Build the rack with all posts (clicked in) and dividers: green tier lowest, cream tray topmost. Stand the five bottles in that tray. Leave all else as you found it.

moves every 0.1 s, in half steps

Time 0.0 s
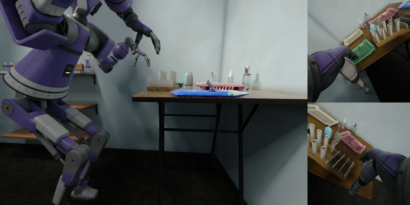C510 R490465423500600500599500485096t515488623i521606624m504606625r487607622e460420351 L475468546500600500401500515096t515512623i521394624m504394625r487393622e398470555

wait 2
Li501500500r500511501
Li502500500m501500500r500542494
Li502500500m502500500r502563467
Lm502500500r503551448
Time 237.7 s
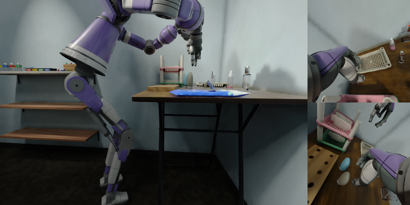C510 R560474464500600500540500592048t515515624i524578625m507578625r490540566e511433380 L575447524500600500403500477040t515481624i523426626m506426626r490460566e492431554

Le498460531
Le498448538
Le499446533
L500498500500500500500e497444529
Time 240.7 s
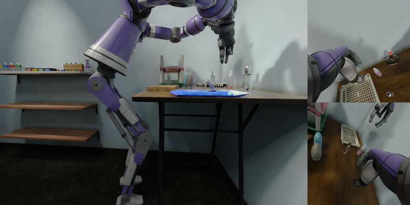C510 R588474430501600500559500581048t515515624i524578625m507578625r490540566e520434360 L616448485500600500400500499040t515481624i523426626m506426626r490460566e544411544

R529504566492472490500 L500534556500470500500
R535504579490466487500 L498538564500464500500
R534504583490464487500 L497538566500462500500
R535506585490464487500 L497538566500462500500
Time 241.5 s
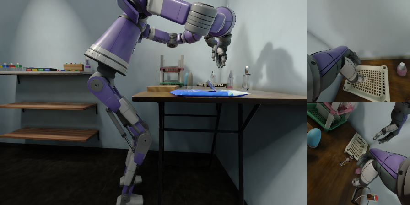C510 R602477462520598492515505599048t515515624i524578625m507578625r490540566e544444389 L615463512500600499413500450040t515481624i523426626m506426626r490460566e539419553

R536522581490466487500 L497538566501462502500
R536528582491466484500 L497538566500462500500
R536534582492466486500 L497538566500464500500e493514509
R535538585492464486500 L497538566502462499500e492510508
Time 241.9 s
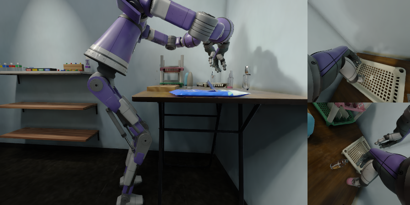C510 R610482479531595492491511599048t515515624i524578625m507578625r490540566e551444406 L614471525500600499430500429040t515481624i523426626m506426626r490460566e537423556

R534540581492464486500 L498536564502464499500
R534542577492466486500 L497538566500462500500
R525540555494476490500 L497538566500462500500
R514538533497486493500 L497538566500462500500
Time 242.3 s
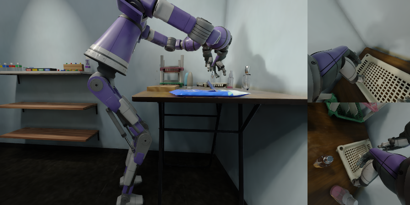C510 R617491495541591495470518594048t515515624i524578625m507578625r490540566e555441425 L613479539500600500452500412040t515481624i523426626m506426626r490460566e536426556

R505528513498494496500 L496538564500464500500
R503516503 L498538564500464500500
R500506500 L498538564502462499500
R499504498 L497536562502464499500
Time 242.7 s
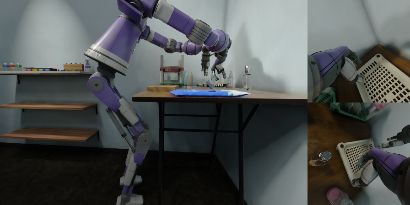C510 R618495496542591496467519593048t515515624i524578625m507578625r490540566e555442428 L613487553500600499477500403040t515481624i523426626m506426626r490460566e536429554

L498538546500474500500
L498538527500486500500
L501526513
L502514504502498499500
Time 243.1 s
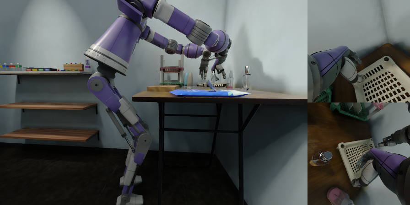C510 R618495496542591496468519593048t515515624i524578625m507578625r490540566e555442428 L612494560500600500490500401040t515481624i523426626m506426626r490460566e537431550

L500506500
hold
L500502500
hold
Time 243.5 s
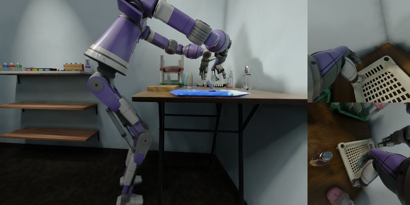C510 R618495496542591496468519593048t515515624i524578625m507578625r490540566e555442428 L612495560500600500490500400040t515481624i523426626m506426626r490460566e537432550

hold
hold
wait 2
L498498501
hold
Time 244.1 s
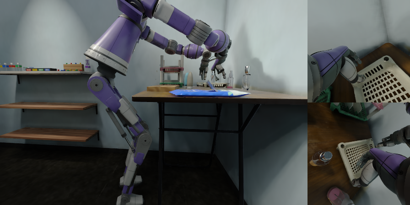C510 R618495496542591496468519593048t515515624i524578625m507578625r490540566e555442428 L612495560500600500490500400040t515481624i523426626m506426626r490460566e537432550

hold
hold
R496526502 L497526499e502504495
R493548503 L494550500499498503500
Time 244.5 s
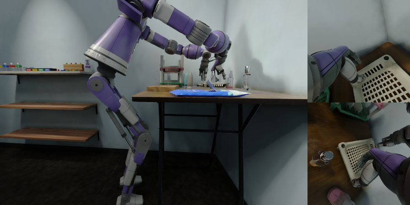C510 R617498496542591496467519593048t515515624i524578625m507578625r490540566e554443428 L612498560500600500490500400040t515481624i523426626m506426626r490460566e537432550

R494556502 L494554500
R501538502 L498538501500500500500
R500524500 L500522500
hold
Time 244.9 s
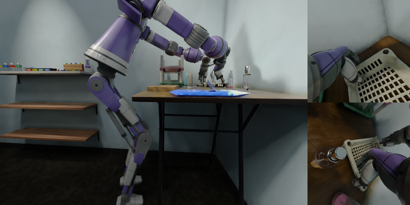C510 R617505497542591496468519593048t515515624i524578625m507578625r490540566e552446431 L611505560500600500491500400040t515481624i523426626m506426626r490460566e537435546

hold
hold
R500504500t500504500i500498500m500497500 L500504500t500497500i500503500m500504500
R500506500t500506500i500495500m500495500 L500506500t500495500i500506500m500506500
R500508500m500495500 L500506500m500506500
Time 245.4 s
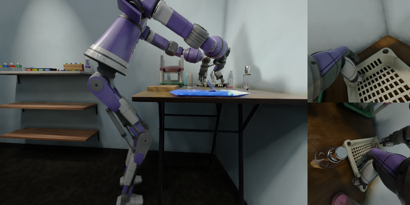C510 R617505497542591496468519593041t515518624i524575625m507574625r490540566e552446431 L611506560500600500491500400032t515478624i523430626m506431626r490460566e537436546

Rt501500500i500496500m500495500 L500504500t500496500i500506500m500506500
Ri500496500m500495500 Lt500496500i500506500m500506500
R499506498i500496500m500495500 L502502499i500506500m500506500
Ri500496500m500495500 Lt500496500i500506499m500506499
